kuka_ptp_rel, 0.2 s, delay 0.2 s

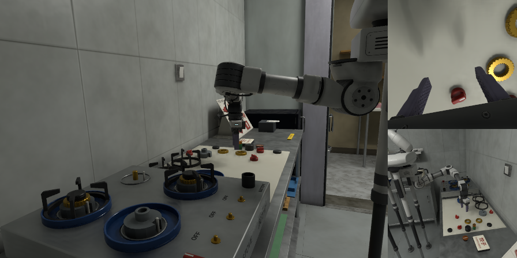R joints -24 103 101 107 81 77 -103, 668 -229 84, 0 1 -100, 38 -93 0, 74. Torso joints 684. Base. Camera 334 866 372, 44 -88 -18, -90 -44 -5

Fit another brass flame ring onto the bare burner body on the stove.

PTP_REL {A1 5.98, A2 -1.47, A3 0.70, A4 -5.42, A5 0.16, A6 0.01, A7 -0.71}
